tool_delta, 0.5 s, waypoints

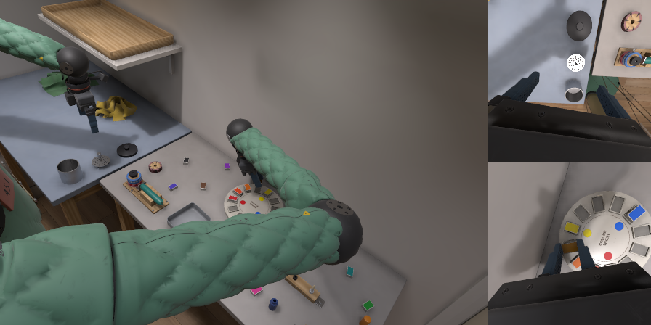R 136 790 788, 41 91 -9, -21 0 -98, 29. L -462 669 895, 0 100 0, 62 0 -79, 110. Camera 853, 7 67 74, 99 -10 0

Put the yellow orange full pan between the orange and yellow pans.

R496500510500500500490 L499500500
